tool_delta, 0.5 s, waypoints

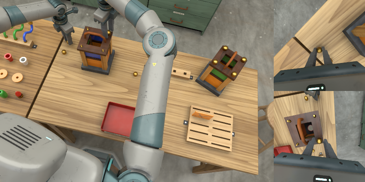R -75 845 680, 0 100 0, 50 0 87, 40. L -316 1038 758, 0 100 0, 69 0 -72, 24. Base. Camera 1053, 7 91 40, 100 -8 0

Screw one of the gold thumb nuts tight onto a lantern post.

R459489400500501430500 L494550390500499431476 B500500500
